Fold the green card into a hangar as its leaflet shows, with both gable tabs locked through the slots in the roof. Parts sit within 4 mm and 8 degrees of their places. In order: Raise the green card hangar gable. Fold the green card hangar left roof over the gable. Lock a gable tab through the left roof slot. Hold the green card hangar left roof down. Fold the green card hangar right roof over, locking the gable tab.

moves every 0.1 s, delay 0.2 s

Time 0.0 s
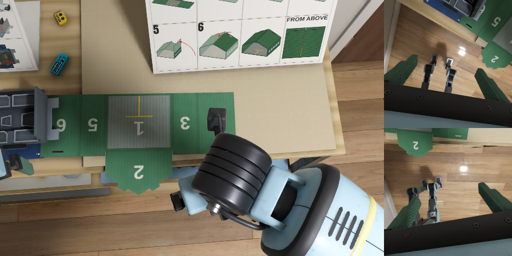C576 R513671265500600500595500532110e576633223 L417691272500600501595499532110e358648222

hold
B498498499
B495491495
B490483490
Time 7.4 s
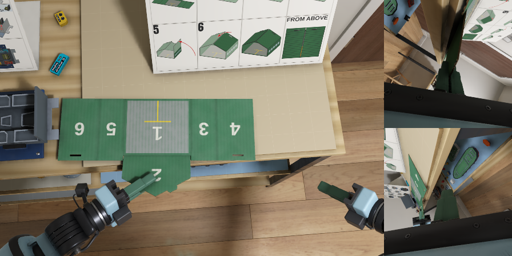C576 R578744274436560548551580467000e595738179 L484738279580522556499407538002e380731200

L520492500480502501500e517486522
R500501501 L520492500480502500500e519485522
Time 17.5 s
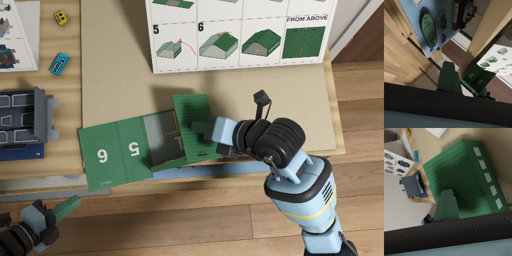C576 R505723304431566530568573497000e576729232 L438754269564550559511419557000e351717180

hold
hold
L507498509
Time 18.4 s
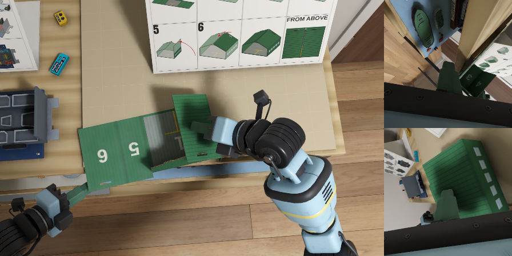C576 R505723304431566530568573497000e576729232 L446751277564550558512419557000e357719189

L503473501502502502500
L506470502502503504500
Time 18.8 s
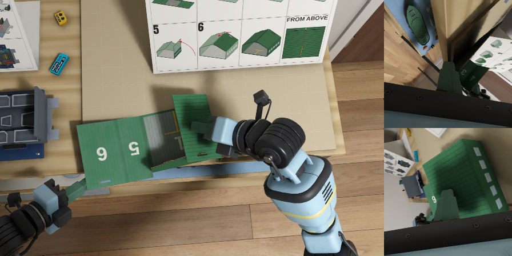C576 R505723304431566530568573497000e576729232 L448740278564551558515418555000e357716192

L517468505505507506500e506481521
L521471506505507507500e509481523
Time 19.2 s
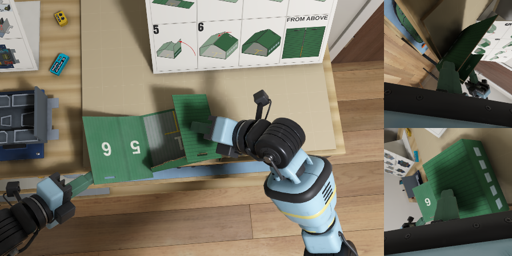C576 R505723304431566530568573497000e576729232 L454726280565552556527416547000e359709199

L529480508506508507500
L531484509506508507500
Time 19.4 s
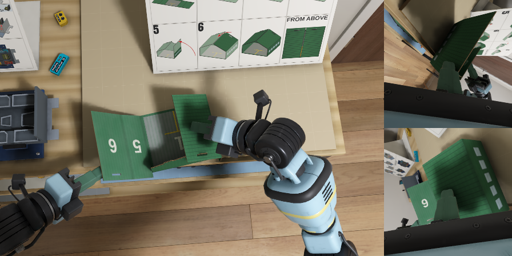C576 R505723304431566530568573497000e576729232 L459720281565553555534416541000e361705204

L533487510506507507500
L534491510506507507500
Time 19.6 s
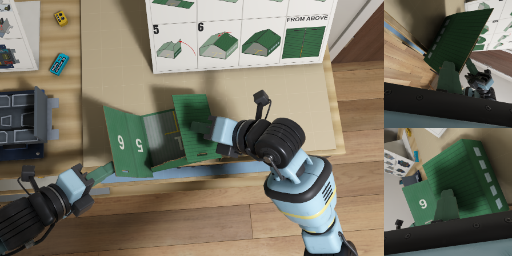C576 R505723304431566530568573497000e576729232 L466716283565554553541416535000e366702210

L535494510506508507500
L535499509507508507500
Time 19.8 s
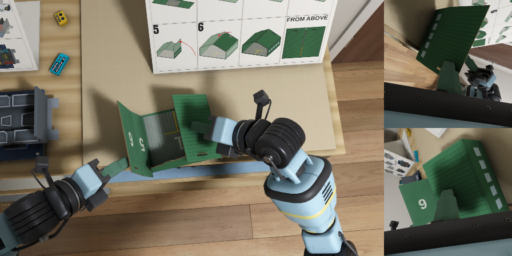C576 R505723304431566530568573497000e576729232 L473714285565555552547417529000e371699215

L534502509507508507500
L529504508506508506500
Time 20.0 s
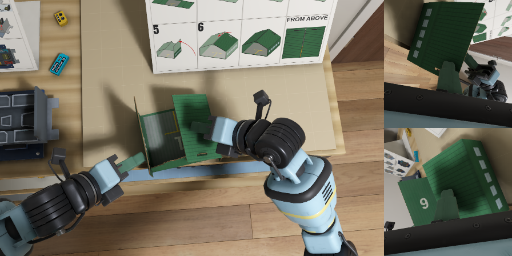C576 R505723304431566530568573497000e576729232 L481713287565556551553418522000e378697220

L524505506505507505500
L517506504504504503500
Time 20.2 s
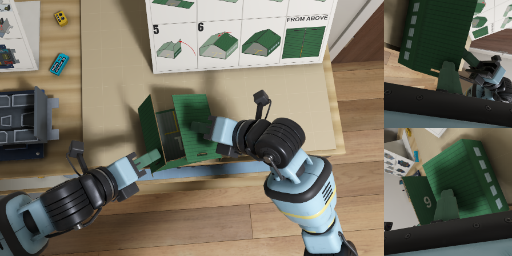C576 R505723304431566530568573497000e576729232 L488713288565557550559420515000e384696223

L512505503502502502500
L508506502
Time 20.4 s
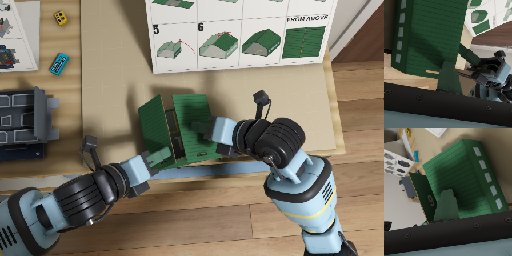C576 R505723304431566530568573497000e576729232 L493714289566558549562422509000e389695226

L507506502
L506507502
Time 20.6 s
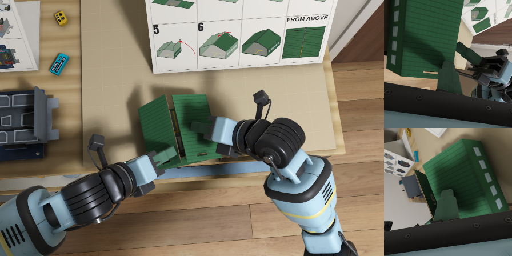C576 R505723304431566530568573497000e576729232 L495716290565558549563423508000e391695227

L506506502
L503504501
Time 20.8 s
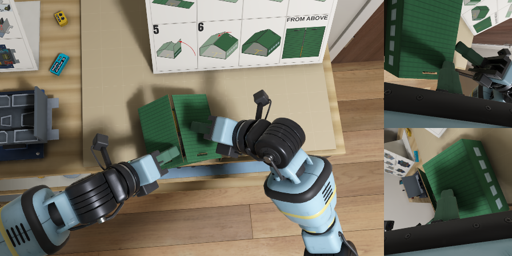C576 R505723304431566530568573497000e576729232 L496717290565558549563423508000e393696227

L501502500
hold
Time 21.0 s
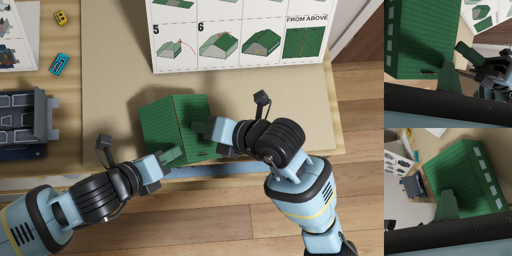C576 R505723304431566530568573497000e576729232 L497718290565558549563423508000e394696227

hold
R503496501 L496494499
R508488501500500500540 L492486498500500500540
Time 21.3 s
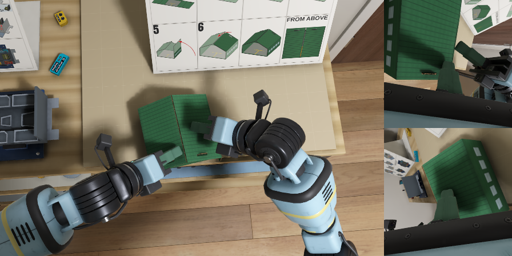C576 R505723304431566530568573497000e576729232 L497718290565558549563422508000e394696227

R513481499500500500540 L487481495500500500540
R517479496500500500540 L484480490500500500540
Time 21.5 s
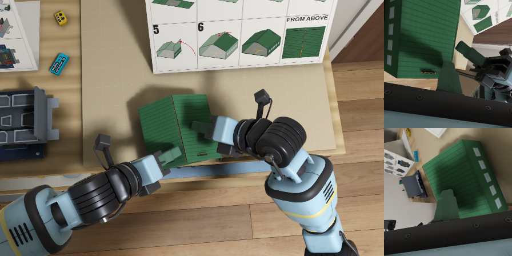C576 R506722305431566530568573497000e577728232 L496716290565558549563423508000e394696227

R521477493500500500536e511492500 L479479487500500500540
R524477490 L478480484499500500540
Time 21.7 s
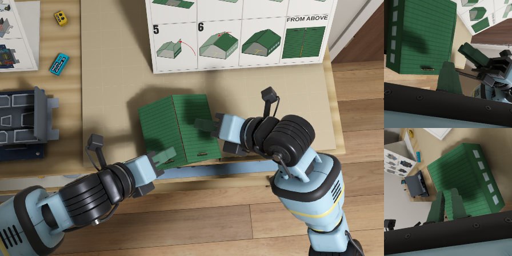C576 R509718304431566530568573497022e578726233 L493712289565558549563423508000e391694227

R521480490 L480482485500500500540
R517484493 L484486487e482490493
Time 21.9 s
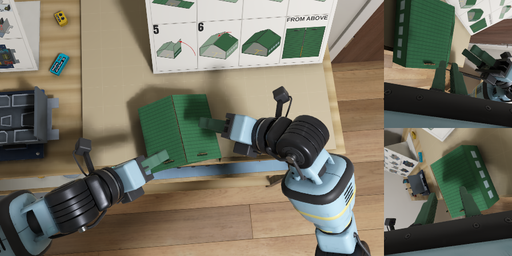C576 R514713302431566530568573497050e581724233 L489708285565558549563423508018e386692225

R510491496 L491492493
hold
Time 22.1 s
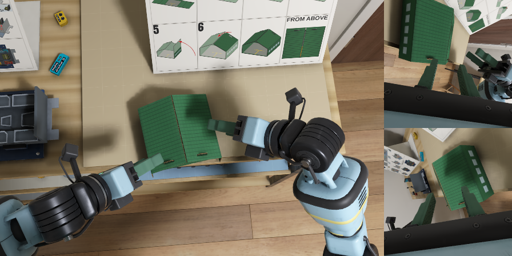C576 R518709300431566530568573497050e584723232 L485704282565558549563423508046e381690224

hold
hold
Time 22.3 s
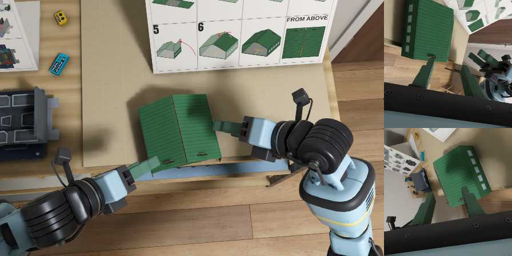C576 R520707300431566530568573497050e585721232 L483703281565558549563423508050e379688223

hold
hold
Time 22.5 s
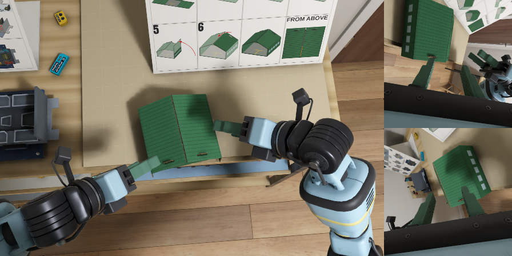C576 R520707300431566530568573497050e586721232 L483703281565558549563423508050e379688223

hold
hold
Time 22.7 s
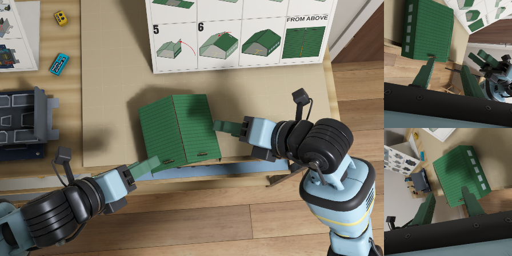C576 R520707300431566530568573497050e586721232 L483703281565558549563423508050e379688223

hold
hold
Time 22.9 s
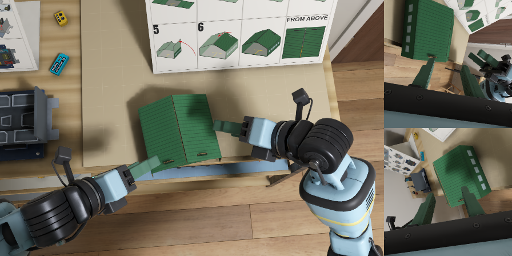C576 R520707300431566530568573497050e586721232 L483703281565558549563423508050e379688223

hold
hold
